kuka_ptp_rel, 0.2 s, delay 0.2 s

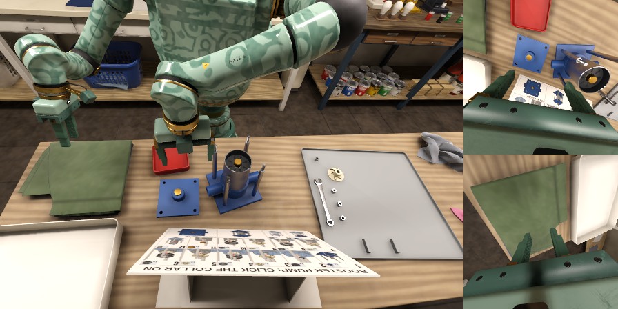R joints 22 35 -9 122 160 141 -134, 445 -316 171, 34 -2 -94, 91 25 33, 38. L joints 109 12 -114 87 130 -83 112, 476 30 215, 0 0 -100, -31 95 0, 100. Torso joints 390. Base. Camera 770 148 660, -59 -2 -81, -14 99 8

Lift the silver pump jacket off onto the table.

L: PTP_REL {A1 2.20, A2 7.37, A3 -2.17, A4 7.72, A5 -2.29, A6 1.45, A7 3.18}
